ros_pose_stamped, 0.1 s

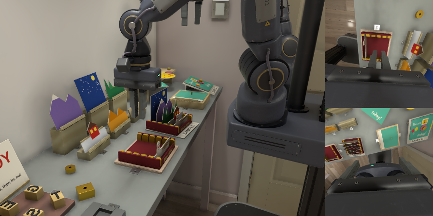R 373 -13 1151, 0 0 -100, 0 -100 0, 110. L 319 432 941, 0 0 -100, 99 15 0, 10. Camera -55 980 1203, 45 -82 -35, -87 -49 1
right_pose: {position: {x: 0.3728, y: -0.0134, z: 1.1507}, orientation: {x: 1.000, y: 0.000, z: -0.001, w: 0.001}}
right_gripper: {position: 0.1100}
left_pose: {position: {x: 0.3193, y: 0.4321, z: 0.9411}, orientation: {x: -0.651, y: -0.759, z: 0.000, w: 0.001}}
left_gripper: {position: 0.0104}

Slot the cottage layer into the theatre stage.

right_pose: {position: {x: 0.3732, y: -0.0132, z: 1.1505}, orientation: {x: 1.000, y: 0.000, z: -0.001, w: 0.000}}
left_pose: {position: {x: 0.3704, y: 0.4380, z: 0.9481}, orientation: {x: -0.651, y: -0.759, z: 0.001, w: 0.000}}
left_gripper: {position: 0.0504}
